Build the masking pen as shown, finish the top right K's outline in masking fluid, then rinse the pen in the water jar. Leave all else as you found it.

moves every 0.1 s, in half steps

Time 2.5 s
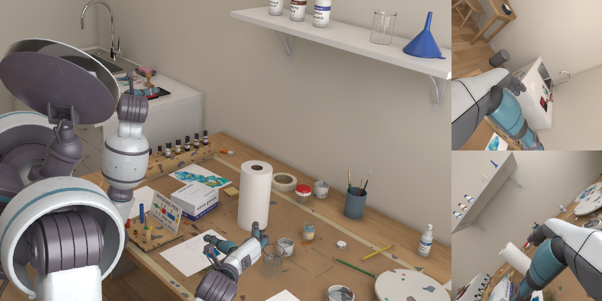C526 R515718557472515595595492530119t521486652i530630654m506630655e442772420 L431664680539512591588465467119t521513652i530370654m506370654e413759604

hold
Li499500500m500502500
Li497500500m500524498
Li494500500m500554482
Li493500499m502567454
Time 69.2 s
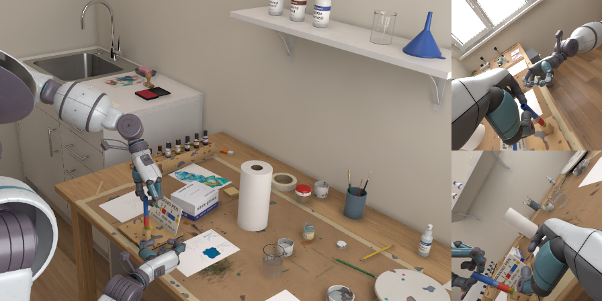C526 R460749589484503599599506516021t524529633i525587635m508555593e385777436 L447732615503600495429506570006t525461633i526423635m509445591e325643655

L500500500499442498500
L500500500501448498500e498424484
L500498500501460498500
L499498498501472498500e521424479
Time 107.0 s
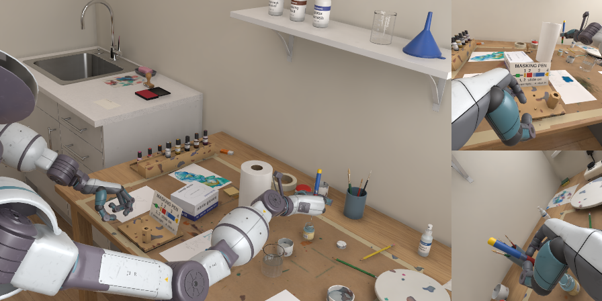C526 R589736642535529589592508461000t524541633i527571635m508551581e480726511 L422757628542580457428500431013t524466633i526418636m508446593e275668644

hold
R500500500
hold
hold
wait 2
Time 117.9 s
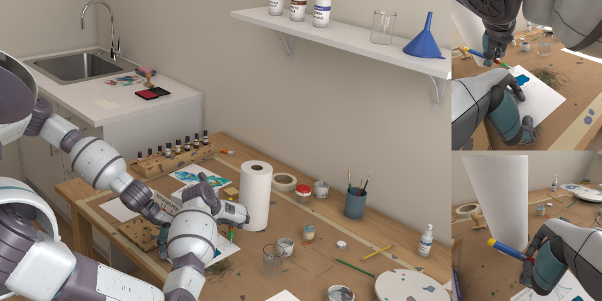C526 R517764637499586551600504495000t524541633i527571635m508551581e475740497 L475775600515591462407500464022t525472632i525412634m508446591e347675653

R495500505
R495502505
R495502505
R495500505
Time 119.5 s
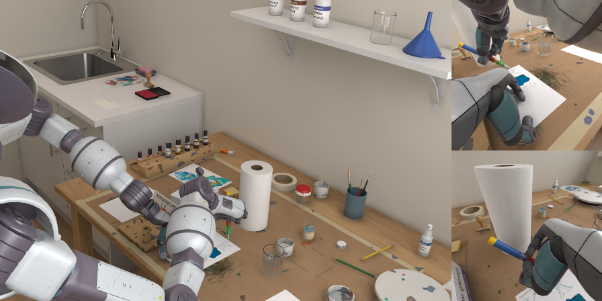C526 R515760638499586551600504495000t524541633i527571635m508551581e476738499 L475775600515591462407500464022t525472632i525412634m508446591e347675653

hold
R503486487504502499500
R507468473510504499500
R513448457516508498500
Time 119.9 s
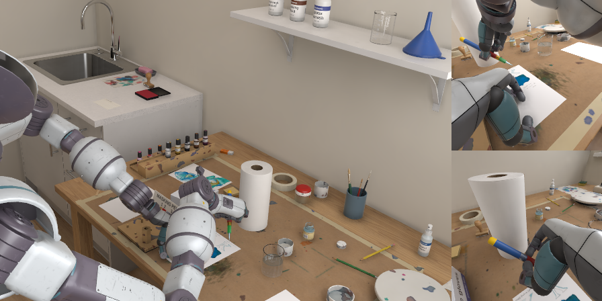C526 R516755635501583556600504492000t524541633i527571635m508551581e476739496 L475775600515591462407500464022t525472632i525412634m508446591e347675653

R514436446522512496500e511514443
R517430441524512495500e512514439
R521428442524512495500e509512443
R532432452526514497500e505510453
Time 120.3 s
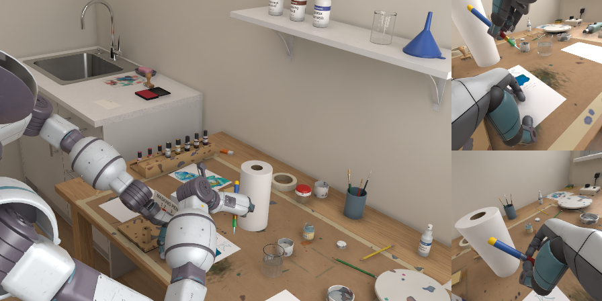C526 R520739622510572569599503483000t524541633i527571635m508551581e478742483 L475775600515591462407500464022t525472632i525412634m508446591e347675653

R547436462526516497500e504506463
R565448480526514495500e505500480
R580460496524512495500e507496496 Li500500501
R585476516522512496500e506492513
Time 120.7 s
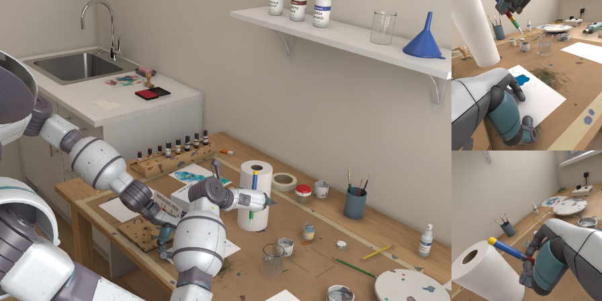C526 R536728619519557580597504474000t524541633i527571635m508551581e480742478 L475775600515591462407500464022t525472632i525412634m508446591e347675653

R589488529518510497500e503488526
R589494535515510496500e504484536
R589500535515510496500e503484539
R587502538515508496500e502482545
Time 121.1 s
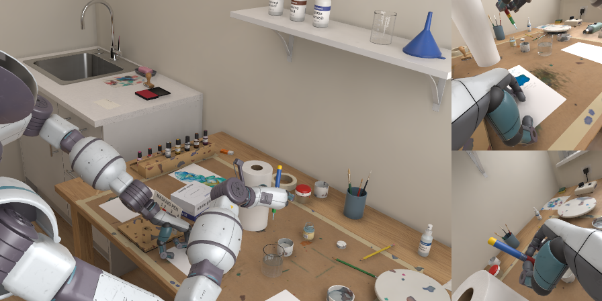C526 R555726627526547584595505468000t524541633i527571635m508551581e481739485 L475775600515591462407501464022t525472633i525413635m508446591e347675653

R587502538515508496500e503478549
R587500538515508496500e502474553
R587502538514508498500e502468558
R586506538514510498500e501464562
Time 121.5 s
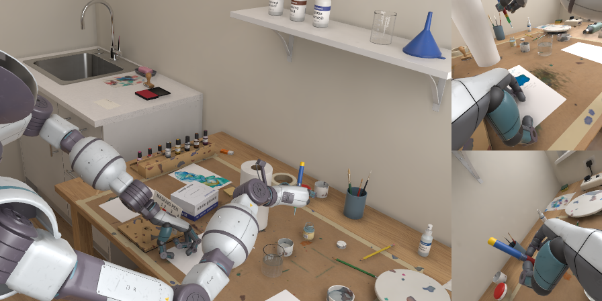C526 R575726635531537588593507464000t524541633i527571635m508551581e482733496 L475775600515591462407501464022t525472633i525413635m508446591e347675653

R581514536512508497500e499462563
R565530532508506498500e495468557
R551542525506504498500e493474550
R530544517e493484535
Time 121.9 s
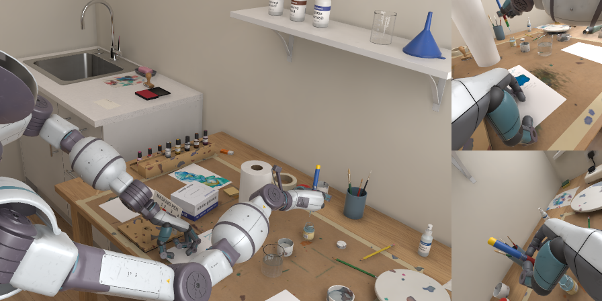C526 R588732641534532589592508462000t524541633i527571635m508551581e482726508 L475775600515591462407501464022t525472633i525413635m508446591e347675653

R515532510e494488522
R505518505500502500500e495494512
R502506501e499498504
hold
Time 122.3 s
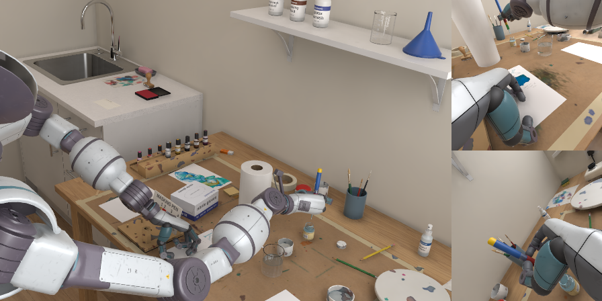C526 R590735642535531588592508461000t524541633i527571635m508551581e481724511 L475775600515591462407501464022t525472633i525413635m508446591e347675653

hold
hold
R498514499502500499500
R495528495504500499500
R496538493
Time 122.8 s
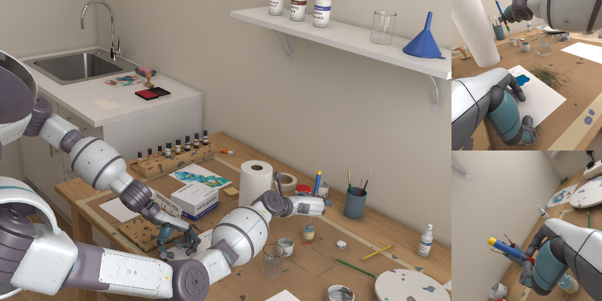C526 R589738642535530589592508461000t524541633i527571635m508551581e480726511 L475775600515591462407501464022t525472633i525413635m508446591e347675653

R498534492
R496534493
R496534493
R498528492
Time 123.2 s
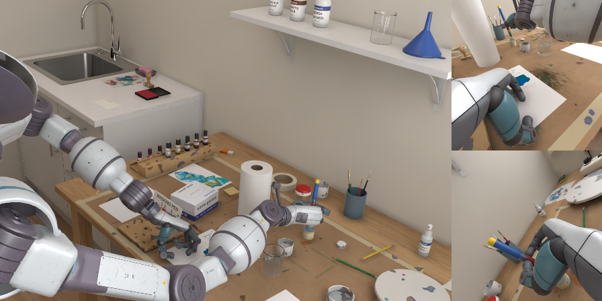C526 R588744640535530589592508461000t524541633i527571635m508551581e478729510 L475775600515591462407501464022t525472633i525413635m508446591e347675653

R499520496
R499510498
R500502500
R503486503
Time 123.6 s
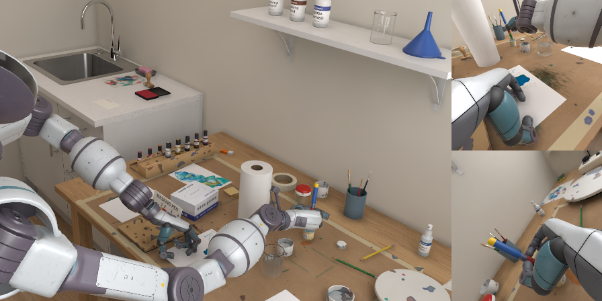C526 R588748640535530589592508461000t524541633i527571635m508551581e477730510 L475775600515591462407501464022t525472633i525413635m508446591e347675653

R504470507e511486501
R505458511e513482503
R505456511e512482505
R503456512e508482508
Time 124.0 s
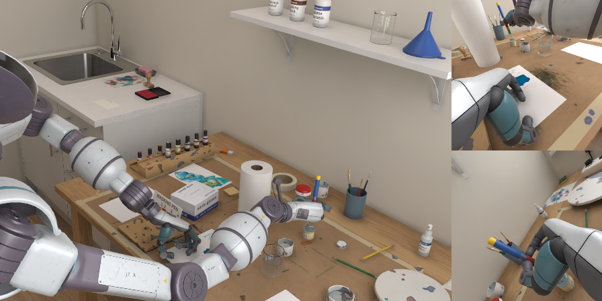C526 R589740641535530589592508461000t524541633i527571635m508551581e479727510 L475775600515591462407501464022t525472633i525413635m508446591e347675653

R505456511e508482508
R502474508e506488507
Re502498501
R501500502
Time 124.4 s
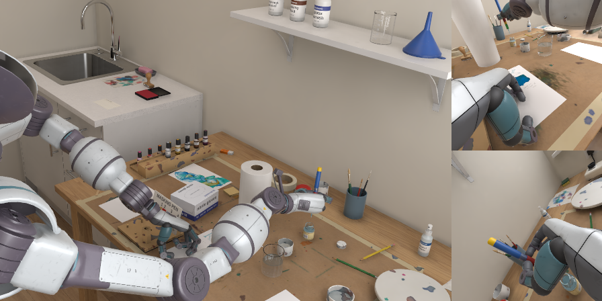C526 R589734643535530589592509461000t524541633i527571635m508551581e481724512 L475775600515591462407501464022t525472633i525413635m508446591e347675653

hold
hold
hold
R492482494
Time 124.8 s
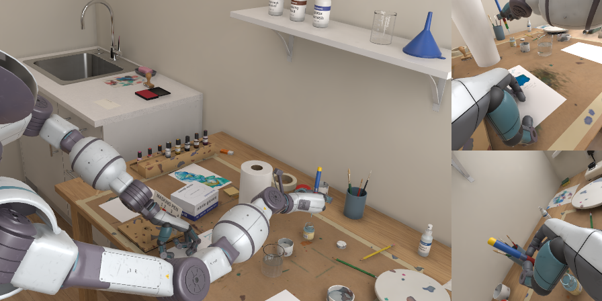C526 R589734643535530589592508461000t524541633i527571635m508551581e481724512 L475775600515591462407501464022t525472633i525413635m508446591e347675653

R478462488
R452458476496498499500
R431470468490496501500e505538436
R417490463488492503500e503540431
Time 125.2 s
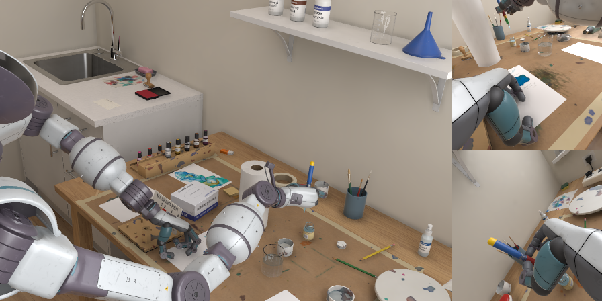C526 R580726638534533588592507462000t524541633i527571635m508551581e481730502 L475775600515591462407501464022t525472633i525413635m508446591e347675653

R413508464487490504500e496540435
R411520465484490502500e493540440
R411520465484492502500e494534441
R413520462485492504500e493530446
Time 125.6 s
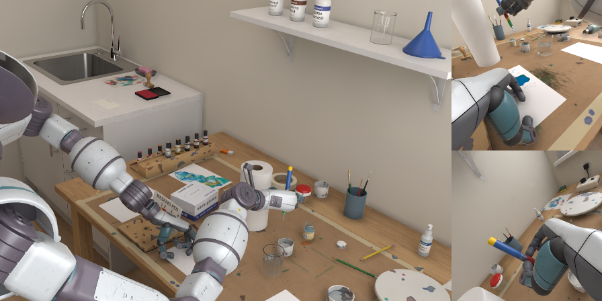C526 R560729630528543586594505466000t524541633i527571635m508551581e480739489 L475775600515591462407501464022t525472633i525413635m508446591e347675653

R413520462485490504500e492526448
R411522465484490502500e493522452
R412522467482490503500e493518458
R412526475481488505500e493514469
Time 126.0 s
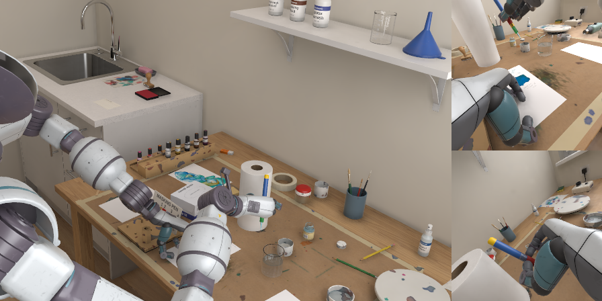C526 R540734621522553582596503472000t524541633i527571635m508551581e478744479 L475775600515591462407501464022t525472633i525413635m508446591e347675653

R416530482479488506500e496510478
R422540495473486506500e500502494
R428548510469484507500e501496512
R440554529467482507500e503488534
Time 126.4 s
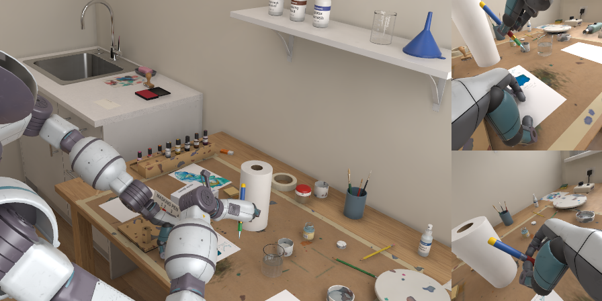C526 R523743619512568572598503481000t524541633i527571635m508551581e477745477 L475775600515591462407501464022t525472633i525413635m508446591e347675653

R452560543467482507500e503484549
R461558546469482507500e502480558
R467556545471484506500e499482554
R481546528480490503500
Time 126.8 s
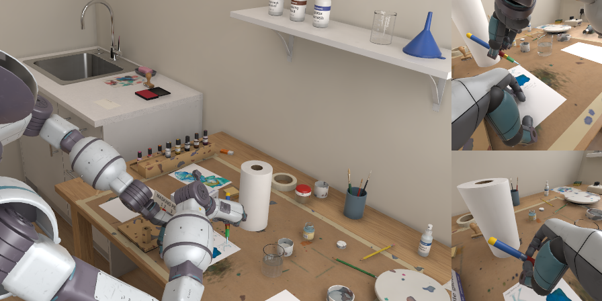C526 R514755627502582557600504492000t524541633i527571635m508551581e477742489 L475775600515591462407501464022t525472633i525413635m508446591e347675653

R493536512492496502500
R499522502
R500506500500500500500
hold
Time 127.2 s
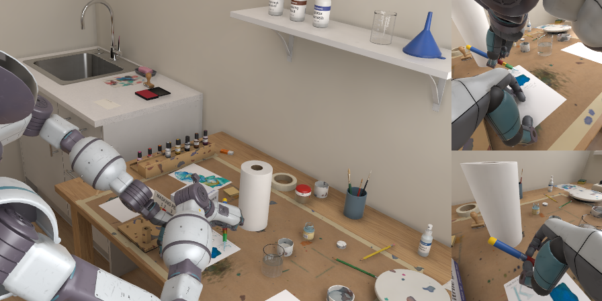C526 R512761630499586552600505494000t524541633i527571635m508551581e476742490 L475775600515591462407501464022t525472633i525413635m508446591e347675653

R500500500
hold
R500502500
R499506498
R499508496
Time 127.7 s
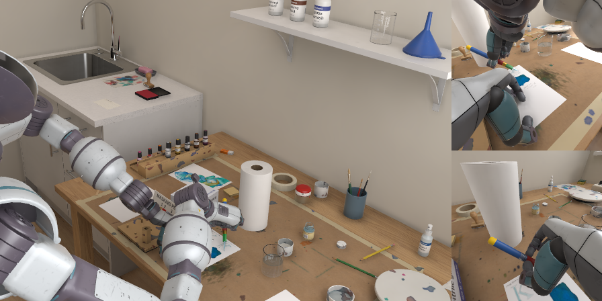C526 R511762629499586552600504494000t524541633i527571635m508551581e475743490 L475775600515591462407501464022t525472633i525413635m508446591e347675653

R499508498
R500506500
R501506502
R501504504
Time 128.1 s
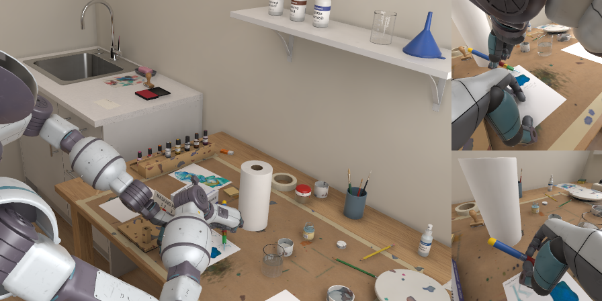C526 R511763629499586552600504494000t524541633i527571635m508551581e475743490 L475775600515591462407501464022t525472633i525413635m508446591e347675653

R499502502
R497500503
R495500504
R495500505
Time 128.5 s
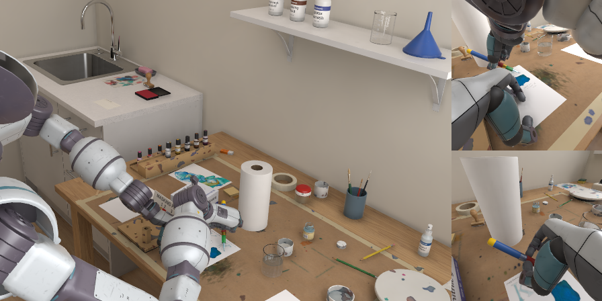C526 R511763630499586552600504494000t524541633i527571635m508551581e474743490 L475775600515591462407501464022t525472633i525413635m508446591e347675653

R496502507
R496500507
R494500508
R493500506
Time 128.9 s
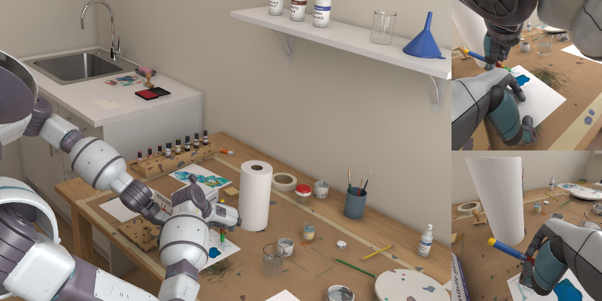C526 R509763632499586552600504494000t524541633i527571635m508551581e474743492 L475775600515591462407501464022t525472633i525413635m508446591e347675653

R495502505
R497500505
R497500505
R499500504e505494503
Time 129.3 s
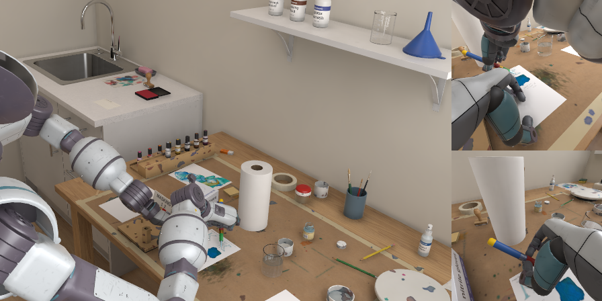C526 R509763633499586552600504494000t524541633i527571635m508551581e473744493 L475775600515591462407501464022t525472633i525413635m508446591e347675653

R502500501
R506500498
R504502499
R504502501
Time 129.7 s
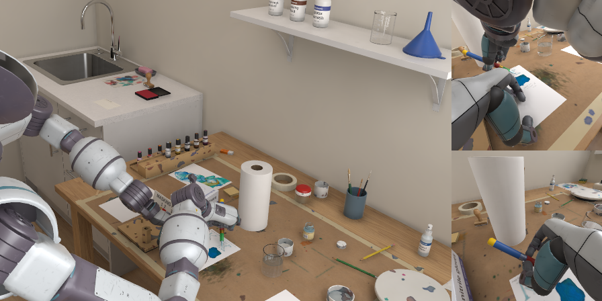C526 R509764633499586552600504494000t524541633i527571635m508551581e474743493 L475775600515591462407501464022t525472633i525413635m508446591e347675653

R503500503
R501500504
R501500504
R501500504
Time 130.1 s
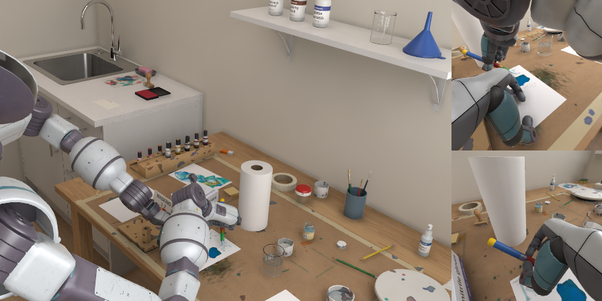C526 R510764633499586552600504494000t524541633i527571635m508551581e474742493 L475775600515591462407501464022t525472633i525413635m508446591e347675653

R500500506
R500502508
R501502510
R501500510
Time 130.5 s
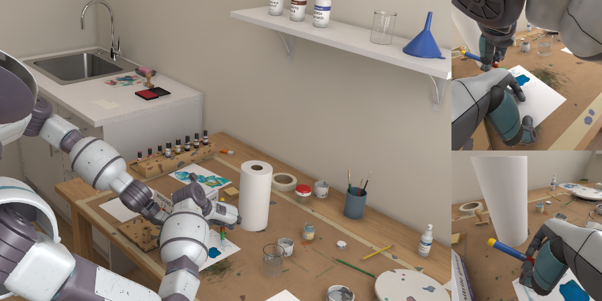C526 R510764635499586552600504494000t524541633i527571635m508551581e474742495 L475775600515591462407501464022t525472633i525413635m508446591e347675653

R501498510
R500500508
R500500508
R500500508
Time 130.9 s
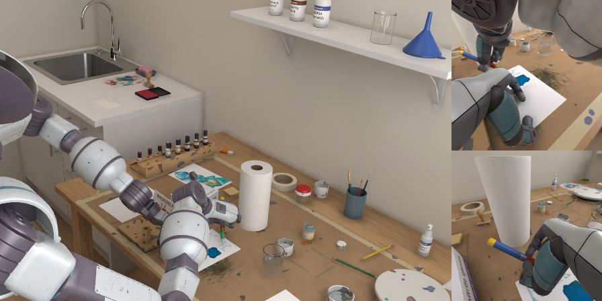C526 R510764637499586552600504494000t524541633i527571635m508551581e473742497 L475775600515591462407501464022t525472633i525413635m508446591e347675653

R502500508
R502500506
R499500504
hold
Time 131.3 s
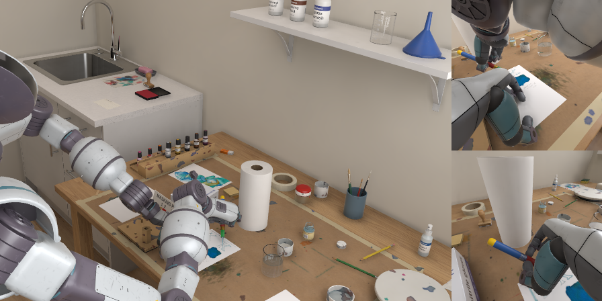C526 R510763638499586552600504494000t524541633i527571635m508551581e473741498 L475775600515591462407501464022t525472633i525413635m508446591e347675653

R500496500
R501492498
R503488497
R503490495
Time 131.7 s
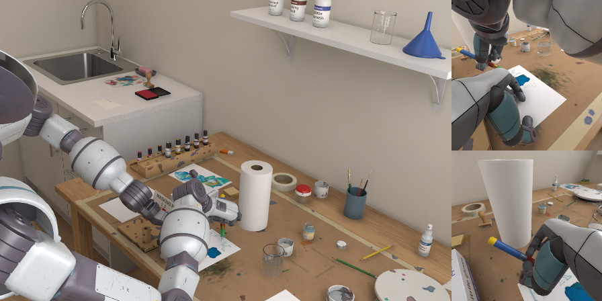C526 R510762638499586552600504494000t524541633i527571635m508551581e473741498 L475775600515591462407501464022t525472633i525413635m508446591e347675653

R508492492
R509498489
R507500494
hold
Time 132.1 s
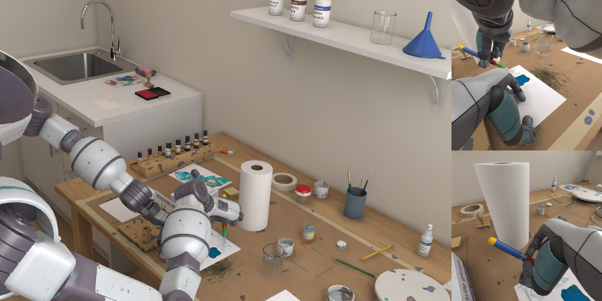C526 R511761636499586552600504494000t524541633i527571635m508551581e474741497 L475775600515591462407501464022t525472633i525413635m508446591e347675653

hold
R500504500
R502510499
R502510499
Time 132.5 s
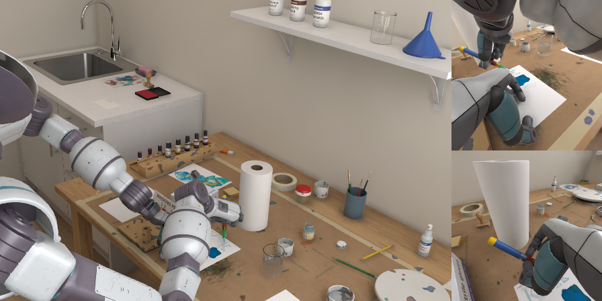C526 R511762636499586552600504494000t524541633i527571635m508551581e474741497 L475775600515591462407501464022t525472633i525413635m508446591e347675653

R501508502e504496499
hold
R501504502
R501504504
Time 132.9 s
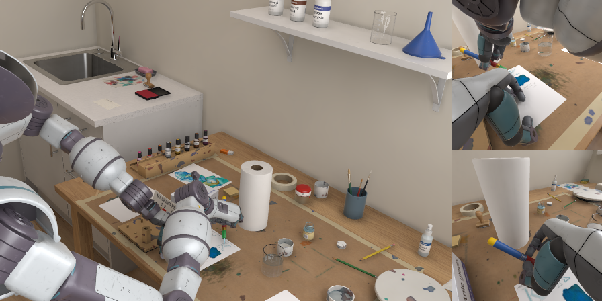C526 R511763636499586552600504494000t524541633i527571635m508551581e474741496 L475775600515591462407501464022t525472633i525413635m508446591e347675653

hold
R501500504
hold
R501500502
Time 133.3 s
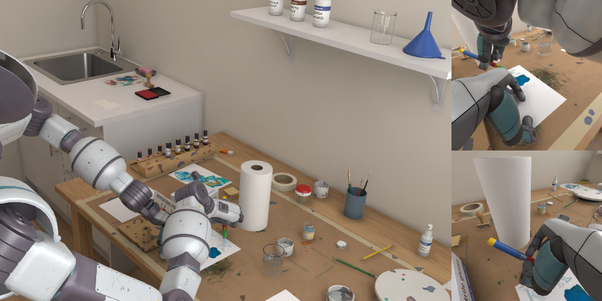C526 R512763637499586552600504494000t524541633i527571635m508551581e474741497 L475775600515591462407501464022t525472633i525413635m508446591e347675653

R504500501
hold
R506500500
R506500500
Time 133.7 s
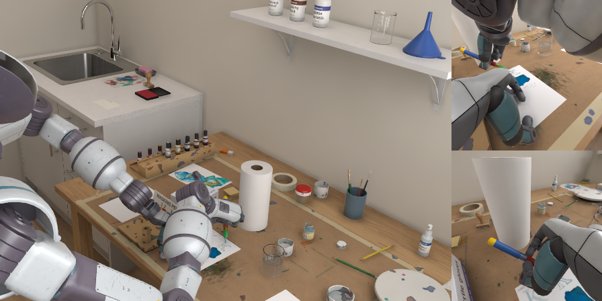C526 R513763637499586552600504494000t524541633i527571635m508551581e474740497 L475775600515591462407501464022t525472633i525413635m508446591e347675653

R508500500
R510502499
R512502499
R510500499
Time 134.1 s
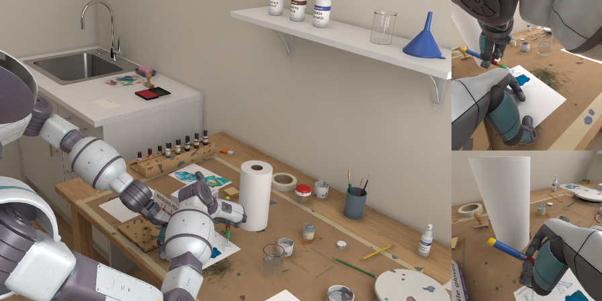C526 R515763637499586552600504494000t524541633i527571635m508551581e475740497 L475775600515591462407501464022t525472633i525413635m508446591e347675653

R510500499
R510500499
R510500499
R508500500
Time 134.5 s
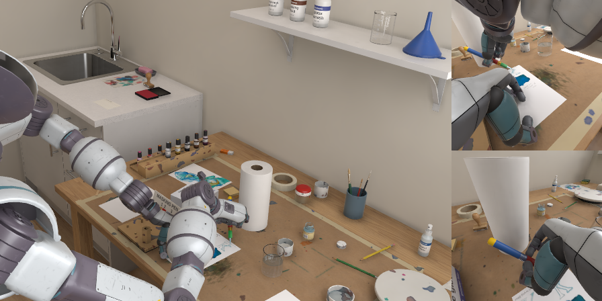C526 R516763637499586552600504494000t524541633i527571635m508551581e475740497 L475775600515591462407501464022t525472633i525413635m508446591e347675653

R506500498
R504500499
hold
R501500502
